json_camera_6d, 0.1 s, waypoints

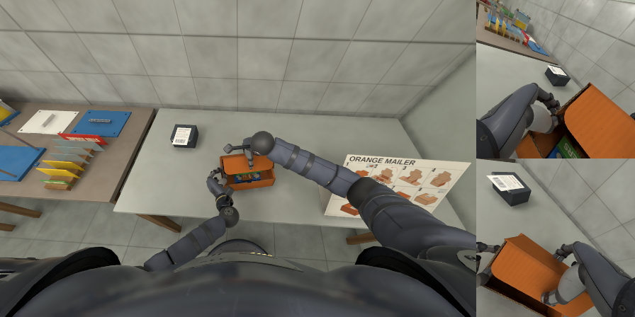R 44 -3 714, 2 62 79, -15 -77 61, 74, tips 15 0 124, 24 89 125, 7 89 126, -10 40 66, -21 40 60. L -69 56 749, 31 -55 78, 94 28 -17, 1, tips 15 -39 124, 23 -56 126, 7 -55 125, -10 -43 56, -22 -42 51. Base. Head 0 58. Camera 766, 0 -53 -85
{"right": {"position": [0.044, -0.003, 0.714], "rotation": [-0.988, 0.129, -0.083, -0.153, -0.775, 0.613], "gripper": 0.074, "thumb": [0.015, 0.000, 0.124], "index": [0.024, 0.089, 0.125], "middle": [0.007, 0.089, 0.126], "ring": [-0.010, 0.040, 0.066], "little": [-0.021, 0.040, 0.060]}, "left": {"position": [-0.069, 0.056, 0.749], "rotation": [0.127, -0.785, -0.607, 0.944, 0.284, -0.169], "gripper": 0.001, "thumb": [0.015, -0.039, 0.124], "index": [0.023, -0.056, 0.126], "middle": [0.007, -0.055, 0.125], "ring": [-0.010, -0.043, 0.056], "little": [-0.022, -0.042, 0.051]}, "base": [0.000, 0.000, 0.000], "head": [-0.002, 1.011]}

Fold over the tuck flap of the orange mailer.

{"right": {"position": [0.045, -0.005, 0.716], "rotation": [-0.988, 0.128, -0.081, -0.151, -0.783, 0.603], "gripper": 0.058, "thumb": [0.016, 0.010, 0.124], "index": [0.024, 0.089, 0.125], "middle": [0.007, 0.089, 0.126], "ring": [-0.010, 0.041, 0.065], "little": [-0.021, 0.040, 0.059]}, "left": {"position": [-0.068, 0.058, 0.753], "rotation": [0.131, -0.792, -0.597, 0.940, 0.290, -0.180], "gripper": 0.000, "thumb": [0.017, -0.053, 0.118], "index": [0.020, -0.042, 0.120], "middle": [0.006, -0.053, 0.125], "ring": [-0.010, -0.042, 0.056], "little": [-0.021, -0.041, 0.051]}, "base": [0.000, 0.000, 0.001], "head": [-0.005, 1.010]}
